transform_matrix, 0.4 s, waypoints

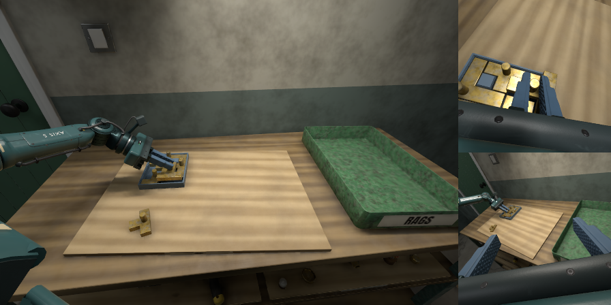R 448 -310 410, 43 85 -30, 89 -46 -4, 110. L 499 410 78, 42 -67 -62, -85 -53 0, 14. Base. Head 23 35. Camera 111 35 468, 76 33 -57, 39 -92 0
right matrix: 0.175 0.887 0.428 0.448 0.244 -0.460 0.853 -0.310 0.954 -0.045 -0.297 0.410; gripper: 0.110
left matrix: 0.325 -0.848 0.419 0.499 -0.525 -0.530 -0.666 0.410 0.787 -0.004 -0.617 0.078; gripper: 0.014
base: 0.000 0.000 0.000
head: 0.406 0.602

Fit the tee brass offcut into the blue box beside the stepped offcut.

right matrix: 0.175 0.887 0.428 0.448 0.244 -0.461 0.854 -0.310 0.954 -0.045 -0.297 0.410
left matrix: 0.325 -0.847 0.420 0.497 -0.522 -0.531 -0.667 0.410 0.789 -0.002 -0.615 0.072; gripper: 0.000
head: 0.404 0.602
